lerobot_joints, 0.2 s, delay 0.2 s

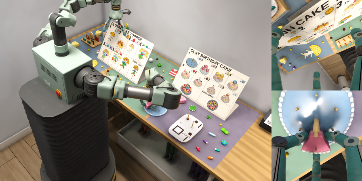R joints 86 58 -106 121 -128 89 25, 401 -283 812, 0 0 -100, -97 -24 0, 37, tips 0 -28 146, 23 13 146, -23 12 146. L joints 107 31 -93 74 -120 123 -88, 577 206 1061, 0 0 -100, 0 -100 0, 142, tips 0 82 147, 71 -41 147, -71 -41 147. Torso joints 330. Base. Camera -529 -994 2018, 54 49 -68, 69 -72 4
{"right_j1.pos": 85.8, "right_j2.pos": 58.0, "right_j3.pos": -105.9, "right_j4.pos": 121.0, "right_j5.pos": -128.5, "right_j6.pos": 88.7, "right_j7.pos": 24.9, "right_grip.pos": 26, "right_thumb_x.pos": 0.0, "right_thumb_y.pos": -28.0, "right_thumb_z.pos": 146.4, "right_index_x.pos": 22.9, "right_index_y.pos": 12.6, "right_index_z.pos": 146.1, "right_middle_x.pos": -22.6, "right_middle_y.pos": 12.2, "right_middle_z.pos": 146.2, "left_j1.pos": 107.1, "left_j2.pos": 30.6, "left_j3.pos": -93.3, "left_j4.pos": 74.4, "left_j5.pos": -120.0, "left_j6.pos": 122.9, "left_j7.pos": -88.1, "left_grip.pos": 100, "left_thumb_x.pos": 0.0, "left_thumb_y.pos": 82.0, "left_thumb_z.pos": 146.6, "left_index_x.pos": 71.1, "left_index_y.pos": -41.1, "left_index_z.pos": 146.5, "left_middle_x.pos": -71.1, "left_middle_y.pos": -41.1, "left_middle_z.pos": 146.5, "t1.pos": 330.0, "forward.pos": 0.0, "left.pos": 0.0, "turn_left.pos": 0.0}

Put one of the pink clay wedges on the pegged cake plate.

{"right_j1.pos": 85.5, "right_j2.pos": 57.8, "right_j3.pos": -105.9, "right_j4.pos": 121.0, "right_j5.pos": -128.8, "right_j6.pos": 88.5, "right_j7.pos": 25.2, "right_grip.pos": 15, "right_thumb_x.pos": 0.0, "right_thumb_y.pos": -21.1, "right_thumb_z.pos": 144.0, "right_index_x.pos": 15.3, "right_index_y.pos": 7.2, "right_index_z.pos": 143.0, "right_middle_x.pos": -15.4, "right_middle_y.pos": 6.7, "right_middle_z.pos": 143.2, "left_j1.pos": 107.1, "left_j2.pos": 30.6, "left_j3.pos": -93.3, "left_j4.pos": 74.4, "left_j5.pos": -120.0, "left_j6.pos": 122.9, "left_j7.pos": -88.1, "left_grip.pos": 100, "left_thumb_x.pos": 0.0, "left_thumb_y.pos": 82.0, "left_thumb_z.pos": 146.6, "left_index_x.pos": 71.1, "left_index_y.pos": -41.1, "left_index_z.pos": 146.5, "left_middle_x.pos": -71.1, "left_middle_y.pos": -41.1, "left_middle_z.pos": 146.5, "t1.pos": 330.0, "forward.pos": -0.1, "left.pos": 0.0, "turn_left.pos": 0.0}
